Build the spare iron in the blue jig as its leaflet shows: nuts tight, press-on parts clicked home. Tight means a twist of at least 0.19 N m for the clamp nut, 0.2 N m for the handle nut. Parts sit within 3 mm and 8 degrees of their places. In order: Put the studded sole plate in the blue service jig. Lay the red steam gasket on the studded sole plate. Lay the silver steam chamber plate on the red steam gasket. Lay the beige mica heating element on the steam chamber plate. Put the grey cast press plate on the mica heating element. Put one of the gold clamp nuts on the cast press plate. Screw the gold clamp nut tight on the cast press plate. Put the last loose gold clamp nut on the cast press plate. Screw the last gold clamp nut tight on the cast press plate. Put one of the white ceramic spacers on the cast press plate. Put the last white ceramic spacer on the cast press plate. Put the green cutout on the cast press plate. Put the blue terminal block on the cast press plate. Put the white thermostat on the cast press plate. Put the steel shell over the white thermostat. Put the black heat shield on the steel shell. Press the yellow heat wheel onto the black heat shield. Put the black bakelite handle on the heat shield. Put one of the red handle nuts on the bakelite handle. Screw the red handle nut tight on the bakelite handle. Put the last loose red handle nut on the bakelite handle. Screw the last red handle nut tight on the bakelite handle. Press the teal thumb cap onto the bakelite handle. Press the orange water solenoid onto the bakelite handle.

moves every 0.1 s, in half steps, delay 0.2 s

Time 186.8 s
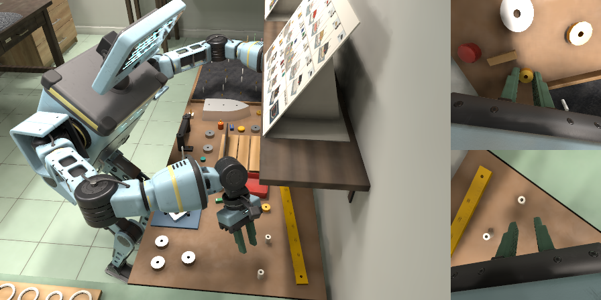C541 R516695375521590461419494442028e430651385 L557714573500600500418500557022e489658609

R513506490497508492500
R502500501
hold
hold
hold
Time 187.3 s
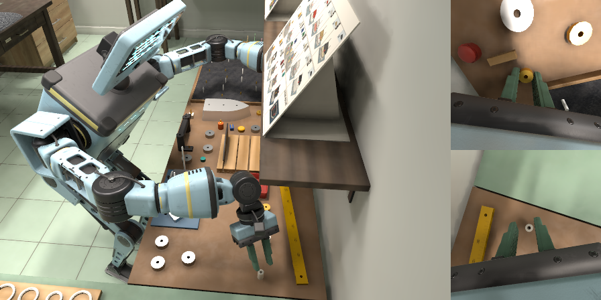C541 R522698369522586454410501457028e433653388 L557714573500600500418500557022e489658609

L499500502
R502502501
hold
hold
hold
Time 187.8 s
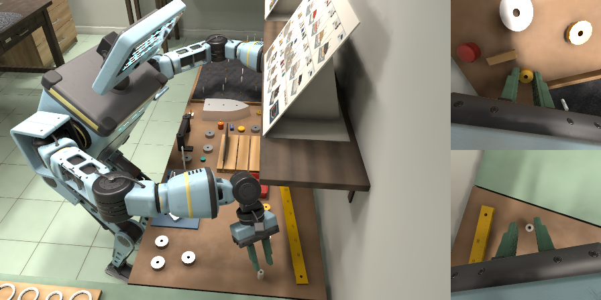C541 R523698369522586454410501457028e433653389 L557714573500600500418500557022e489658610

L491470496502504501500
L478444491503510503500
L450444475503516503500
Re498500499 L423458457504518506500e483482519
L409468447504516506500
L408476444504514506500
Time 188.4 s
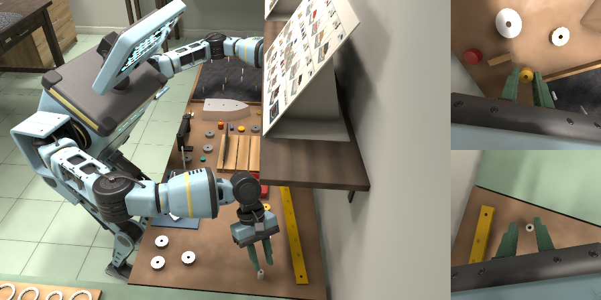C541 R523698369522586454410501457028e433653389 L549704569499600502423498563022e487654612

L409480442502514505500
L409482442502514505500
L411484439502512505500
Re498500499 L412486435502512505500e510484487
L413488433500512504500e513478479
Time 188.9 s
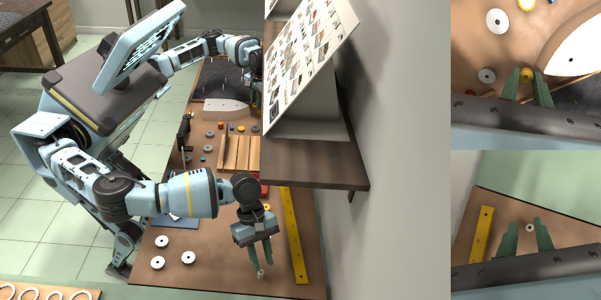C541 R523698369522586454410501457028e433653389 L523698552495600506433492574022e485653614

L414488431500514504500
L416490430500514504500
L417492428500512504500
L418494427500514504500
L421494426499514502500
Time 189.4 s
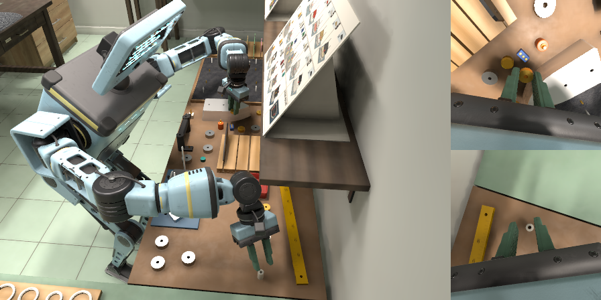C541 R523698369522586454410501457028e433653389 L500694534493599507443490581022e491648605

L424494423499514502500e532472424
L425496421498514504500e529470415
L428496418498516504500e528476403
L432496415498516504500e524478397
L433498411497516503500e516480390
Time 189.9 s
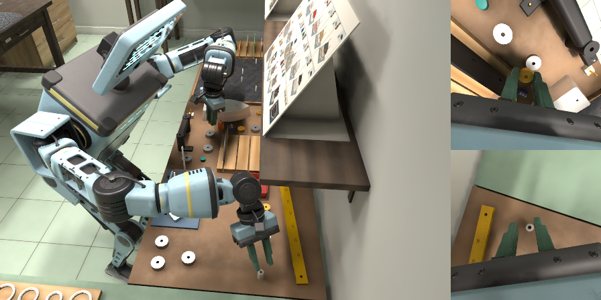C541 R523698369522586454410501457028e433653389 L481693515492599508453489588022e499641583

L438498409497518501500e510482389
L443500409497520501500e503490389
L448500407497522503500e494492389
L452500402495524502500
L458500398494524500500
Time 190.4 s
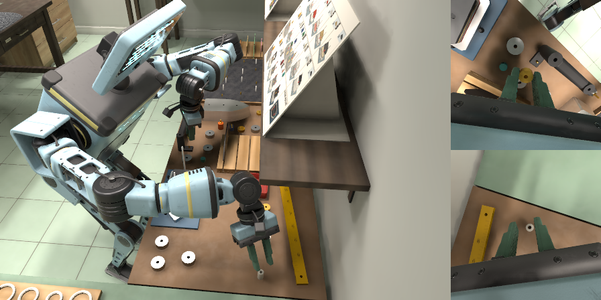C541 R522698369522586454410501457028e433653389 L464693490492599508469490595022e501637552

L467504397494528500500
L477504395494532500500
L488506393492538499500
L498510395491546496500e465512423
L508522414490554494500e471514440
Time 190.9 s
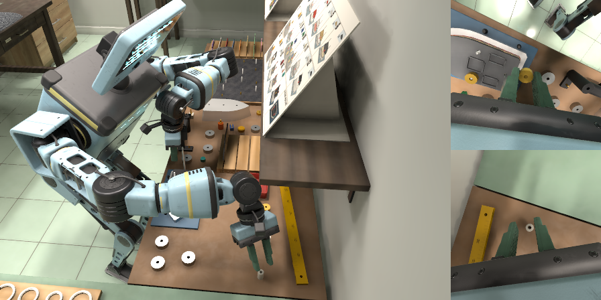C541 R523698369522586454410501457028e433653389 L454693460494600505500495600022e494639525

L512530440488554493500
L511522470491536496500
hold
hold
hold
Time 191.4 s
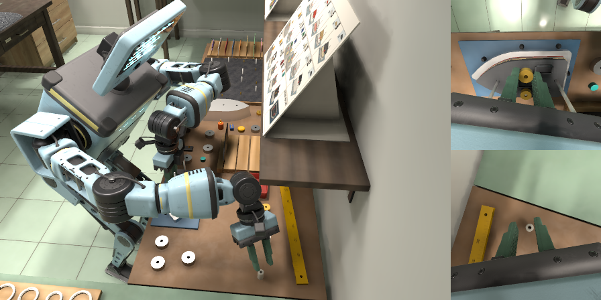C541 R523698369522586454410501457028e433653388 L456698446499600499535501594022e490643516

L502510501501500498500
L502518501
L500520500
L500518500500506500500
L500514500500540500500
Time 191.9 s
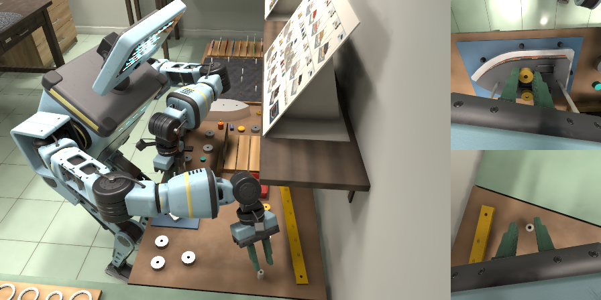C541 R523698369522586454410501457028e433653388 L456701446500600499535501594022e490644515

L501504498500578500500e500510496
L501504498500596500500
L501504498500600500500
L501504498500602500500e501510498
L501504498498602499500
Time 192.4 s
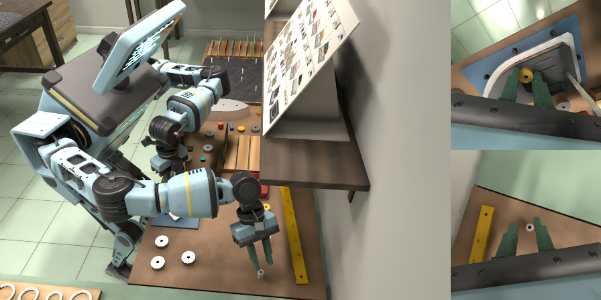C541 R522698369522586454410501457028e433653389 L456702446500600500580500559022e490648515

L501504498498600499500
L501504498500600500500
L501504498500602500500e501510498
L501504498500594500500
L501504498500558500500
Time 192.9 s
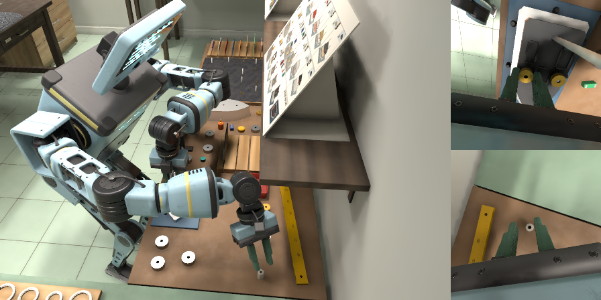C541 R523698369522586454410501457028e433653389 L456703446500600500592500461022e490651515

hold
L501504498500504500500
hold
hold
L501504498500454500515
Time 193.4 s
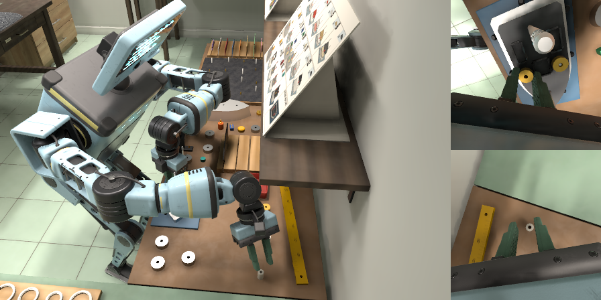C541 R522698369522586454410501457028e433653389 L456703446500600500579500438022e490651514

L500502500500408500512e499488502
L500500500500392500500
L502498501500390500500
L502498501500390500500e501486507
L500498500500390500500
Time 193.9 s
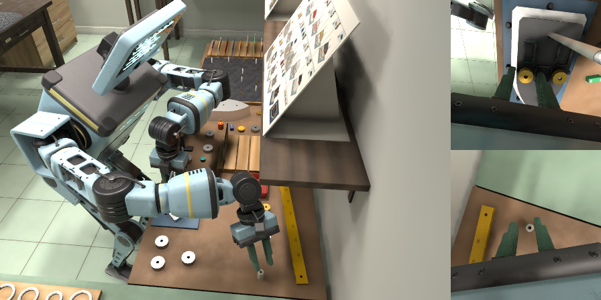C541 R522698369522586454410501457028e433653388 L456703446500600500600500509034e490650515

L500500500500390500500
L500500500500390500500e499484502
L500498500500390500500
L499498502500406500465
L500500500500482500500
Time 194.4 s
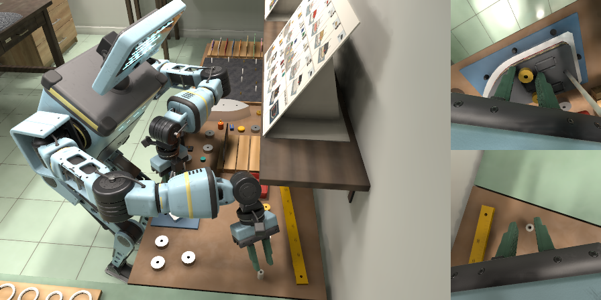C541 R523698369522586454410501457028e433653388 L456703446500600500552500585034e490645515

L500500500500564500500e502504501
L500500500500604500500
L500500500500612500500
L502500501500610500500e504514502
L502500501500610500500
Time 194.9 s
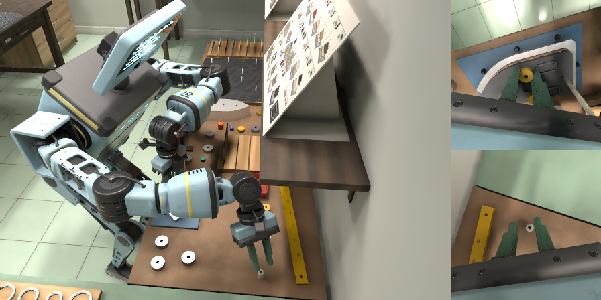C541 R522698369522586454410501457028e433653389 L456702446500600500579500561021e490647515

L502500501500610500500
L502500501500610500500e502508501
L502500501500610500500
L502500501500596500515
L502500501500518500514
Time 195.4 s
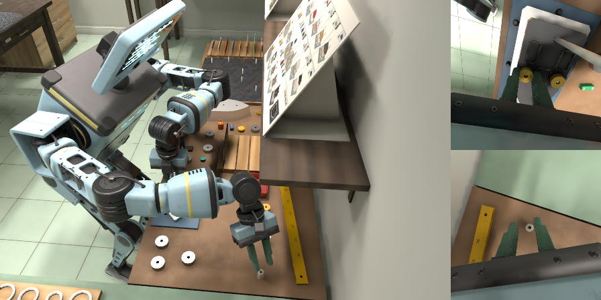C541 R522698369522586454410501457028e433653389 L456702446500600500596500473021e490650515

L502500501500436500500e499488502
L500500500500396500500
L500500500500388500500
L500500500500390500500
L500500500500390500500e497482501
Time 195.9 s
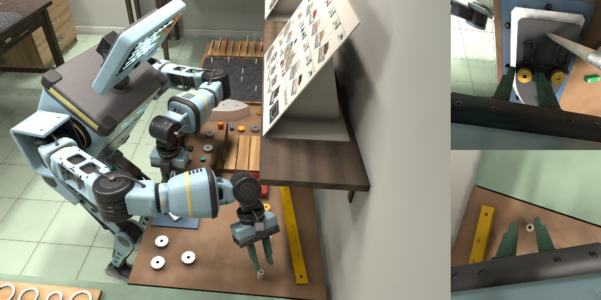C541 R522698369522586454410501457028e433653389 L456703446500600500600500499035e490649515

L500500500500390500500
L499500502500390500500
L500500500500390500500
Re500498500 L500500500500404500465e497484501
L498500499499482502500
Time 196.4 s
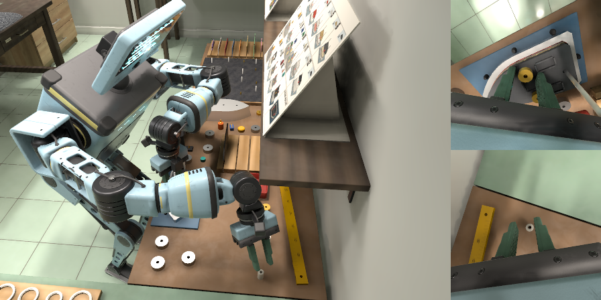C541 R523698369522586454410501457028e433653389 L456703446500600500552500585035e490646515

L500500500499566502500
L500500500500604500500e503514499
L502500501500610500500
L502500501500610500500e503514499
L502500501500610500500
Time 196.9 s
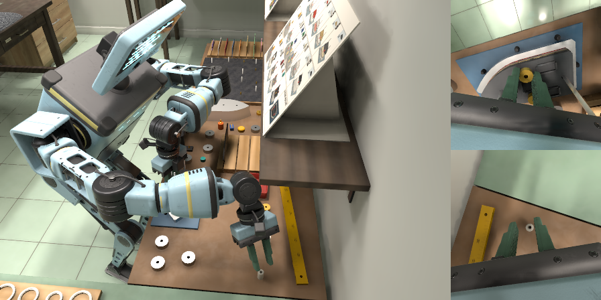C541 R522698369522586454410501457028e433653389 L456703446499600500579500562021e490648515

L502500501498610499500e502508501
L502498501498610499500
L502498501500610500500
L502498501500604500500e501510498
L502498501500564500500
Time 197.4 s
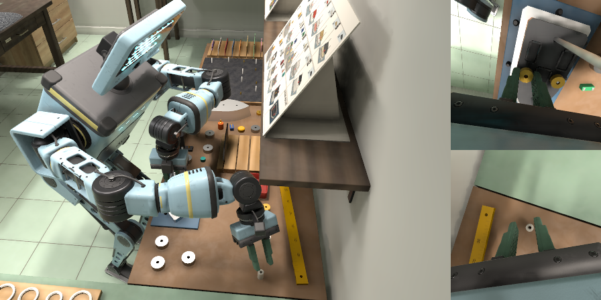C541 R522698369523586454410501457028e433652389 L456703446499600500596500473021e491651515

L502498501500522500500
hold
hold
L504498502500454500514
L504498502501406498500e499488502
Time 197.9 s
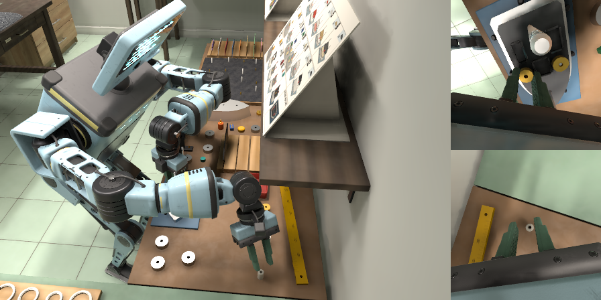C541 R522698369522586454410501457028e433653389 L456703446499600500579500438021e491652515

L502500501501388498500
L498502499500390500500e499488502
L500500500500390500500
L500498500500390500500
L500500500500390500500e498484504
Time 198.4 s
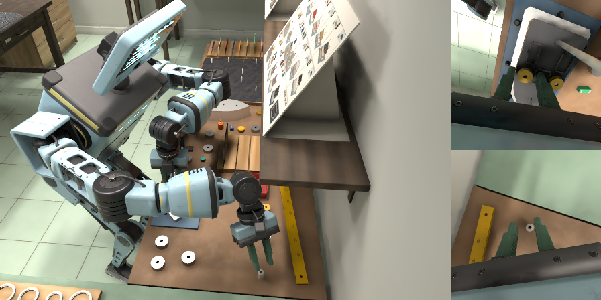C541 R522698369522586454410501457028e433653388 L456703446500600500596500529035e491649515

L500502500500390500500
L500500500500390500500
Re500500500 L500502500499404502465e497488501
L500500500499482502500
L499500502500566500500
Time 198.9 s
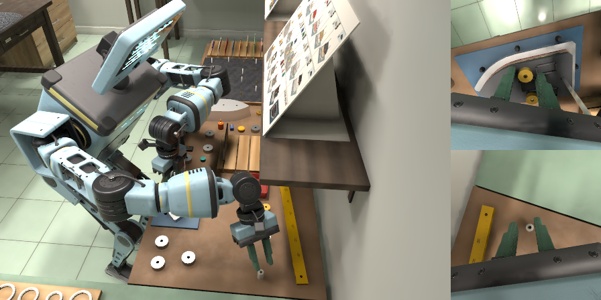C541 R523698369522586454410501457028e433652389 L456703446500600500535500594035e490645515

L499498502500604500500e503514499
L499498502500610500500
L499498502500612500500e500510496
L501498503500612500500
L501498503500612500500
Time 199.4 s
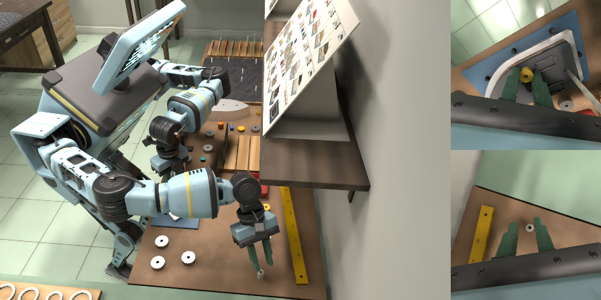C541 R523698369522586454410501457028e433652389 L456703446500600500584501554022e490648515

L501498503500612500500e502508501
L501498503500612500500
L503498503500596500515
L503498503500520500513
L502498501500438500500e499488502
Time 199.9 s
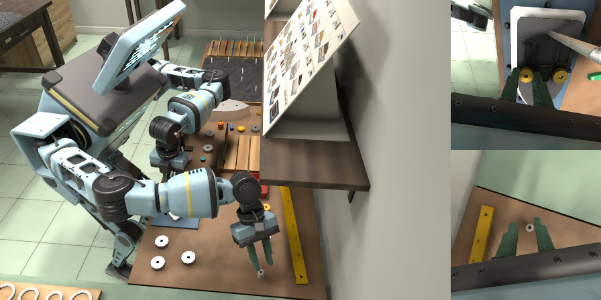C541 R522698369522586454410501457028e433652389 L456703446499600500586500449028e491652515

L500500500501398498500
L498500499502390501500
L500500500500390500500
L500500500500390500500e497482501
L500500500500390500500
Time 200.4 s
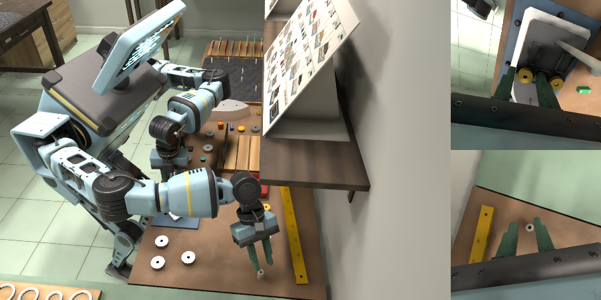C541 R523698369522586454410501457028e433652389 L456703446500600500596500529035e491649515

L500500500500390500500
L500500500500390500500
L500500500500404500465e498488499
L500500500500482500500
L500500500499564502500e502504501
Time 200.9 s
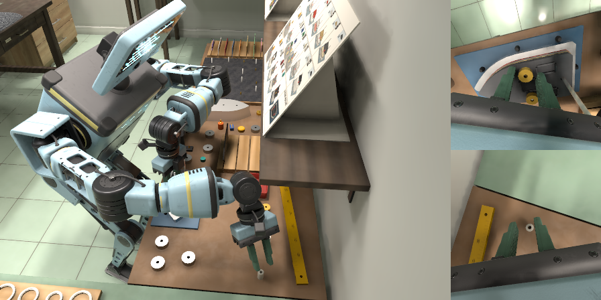C541 R523698369522586454410501457028e433652389 L456703446500600500528500596033e490645515

L500500500499604502500
L500500500500612500500
L500500500500610500500e503516499
L499500502500610500500
L501500503500610500500e502508501
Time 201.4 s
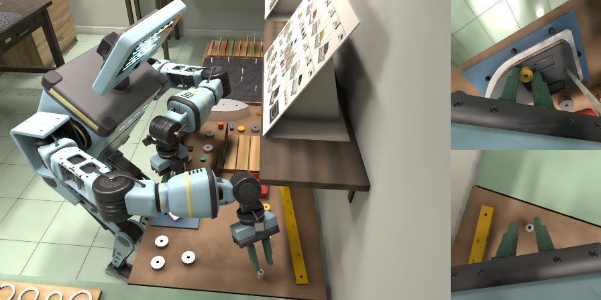C541 R523698369522586454410501457028e433652389 L456703446500600500590501544022e490649515

L501500503500610500500
L502500501500610500500
L502500501500602500500e502510501
L504500502500564500500
L504500502500524500500
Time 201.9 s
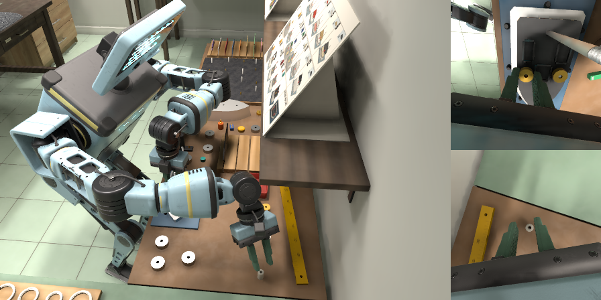C541 R522698369522586454410501457028e433652389 L456703446500600500589500454022e491652515

hold
hold
L504500502501452498515
L504500502501406498512e499488502
L504500502500388500500
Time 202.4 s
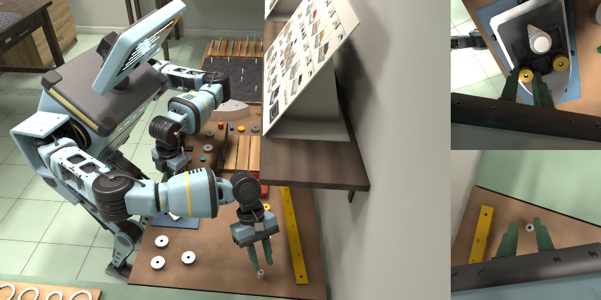C541 R522698369522586454410501457028e433652389 L456703446499600500581500441022e491652515

L500500500500388500500
L498500499502388501500e497484501
L498500499500390500500
L500500500500390500500
L499502502500390500500e499488502
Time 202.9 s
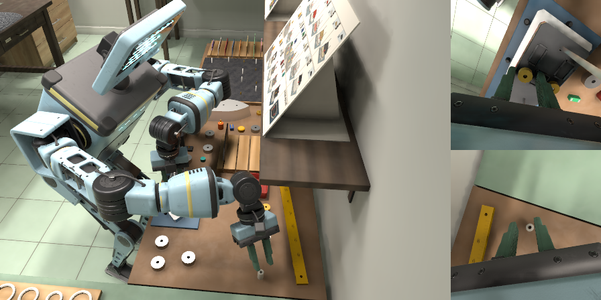C541 R523698369523586454410501457028e433652389 L456702446500600500588500548034e490648515

L502500501500390500500
L500500500500406500465
L500500500500482500500
L500500500500564500500e502506501
L500500500500602500500
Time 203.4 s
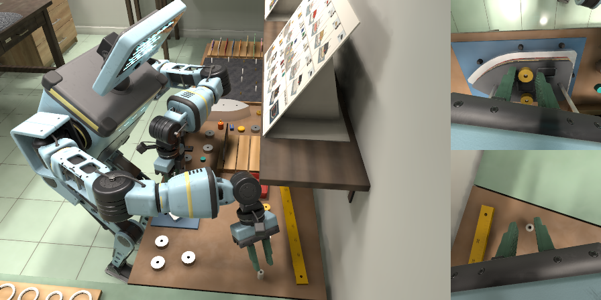C541 R522698369522586454410501457028e433652389 L456703446500600500531500595021e490646515

L500500500500610500500e502508501
L502500501500610500500
L502500501500612500500
L502500501500610500500
L502500501500610500500e502508501
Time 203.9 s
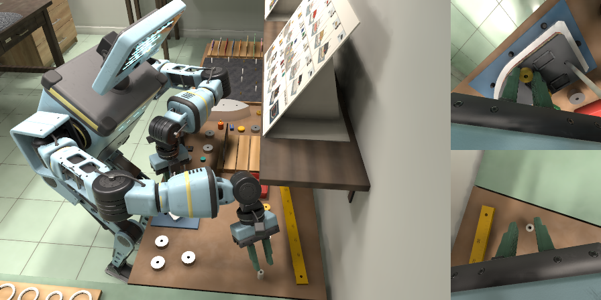C541 R522698369523586454410501457028e433652389 L456703446500600500594500535021e490649515

L502500501500610500500
L502500501500594500515
L502500501500518500514
L502500501500436500500e499488502
L500498500500398500500
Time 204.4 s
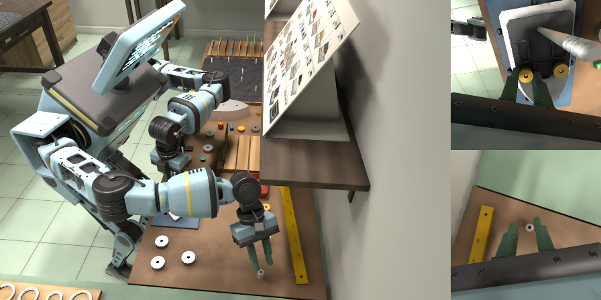C541 R523698369522586454410501457028e433652389 L456703446500600500585500448035e491652515

L500498500500390500500
L500500500500388500500e499488502
L500500500500390500500
L500500500500390500500
L500500500500390500500e497484501
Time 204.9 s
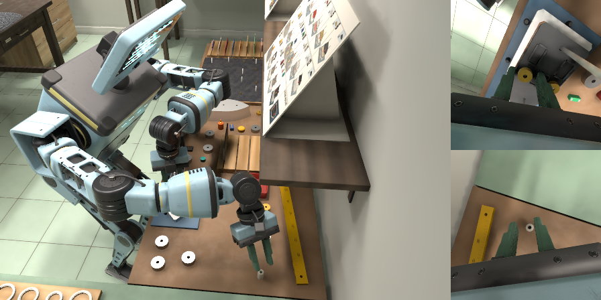C541 R523698369522586454410501457028e433652389 L456703446500600500588500548035e490648515

Re500502500 L500500500500390500500
L498500499500406500465
L499502502499482502500
L500500500499564502500e501506498
L500500500500604500500
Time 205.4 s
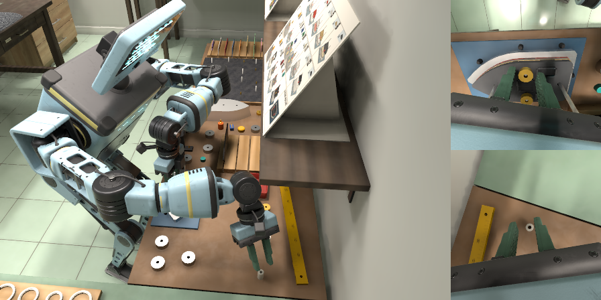C541 R523698369522586454410501457028e433653389 L456703446500600500531500595023e490646515

L500500500500612500500
L499500502500610500500e502508501
L501500503500610500500
L501500503500610500500
L501500503500610500500
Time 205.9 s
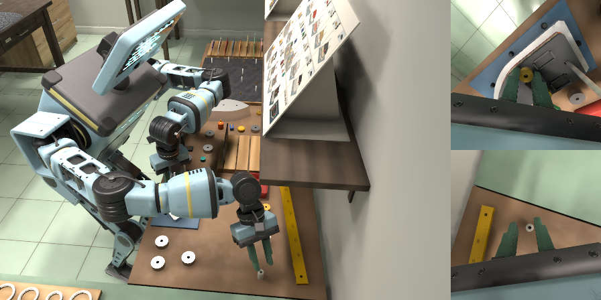C541 R523698369522586454410501457028e433652389 L456703446500600500594500534021e490649515

L501500503500610500500e502508501
L501500503500602500500
L504498502500564500500
L504498502500522500500
hold
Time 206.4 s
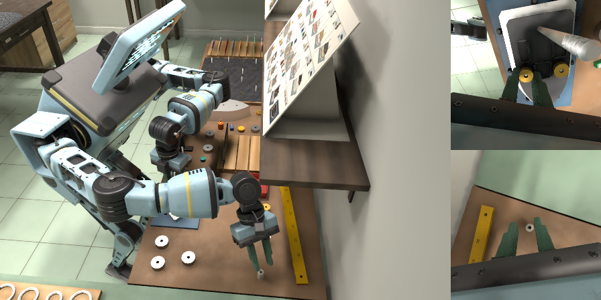C541 R522698369522586454410501457028e433653389 L456703446500600500580500440021e491652515

L504498502500500500500
hold
hold
L504500502500452500515
L504500502500406500514e499484502
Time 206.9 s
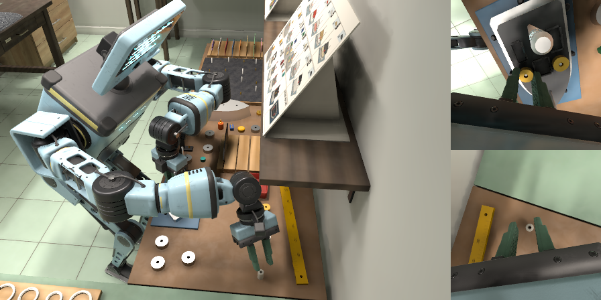C541 R522698369522586454410501457028e433653389 L456703446499600500578500438021e491652515

L504500502501390498500
L500500500500388500500
L498500499500388500500
L500500500502388501500e499490502
L500500500500390500500
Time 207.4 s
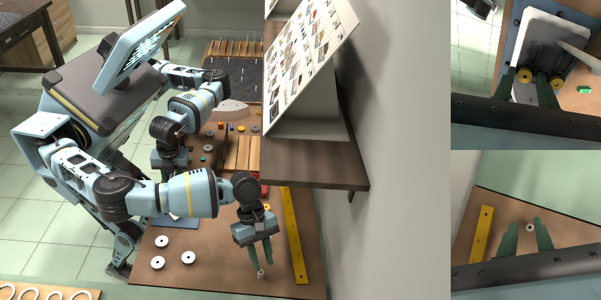C541 R523698369522586454410501457028e433653389 L456703446500600500596500530035e491649515

L499500502500390500500
L500500500500392500500e500482506
L500500500500406500465
L500500500500482500500
L500502500499564502500
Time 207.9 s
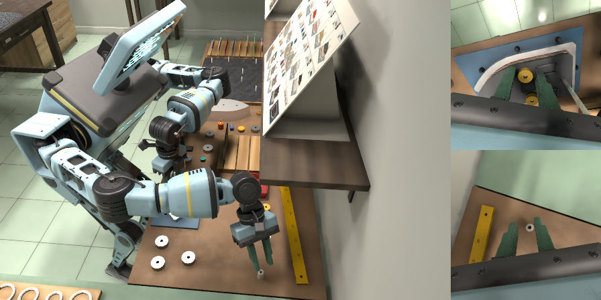C541 R523698369523586454410501457028e433652389 L456703446500600500528500596025e490645515

L500502500499604502500e503514499
L499502502500612500500
L501502503500612500500
L501500503500610500500e501508498
L501500503500610500500
